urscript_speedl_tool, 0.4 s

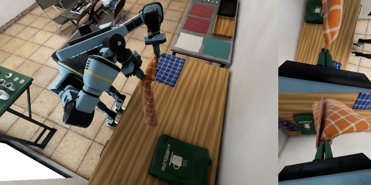R -9 535 394, 51 84 -18, 22 7 97, 5. L 77 607 603, 16 86 -48, -86 36 37, 2. Base. Camera 1852, -5 86 51, 100 5 0

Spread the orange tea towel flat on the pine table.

speedl(in_tool([0.018, 0.012, 0.008, 0.05, 0.07, 0.21]), a=5) # right
rq_move(246) # right
speedl(in_tool([-0.008, -0.012, -0.080, 0.17, -0.45, 0.01]), a=5) # left
rq_move(253) # left
set_base([0.000, 0.000, 0.000])
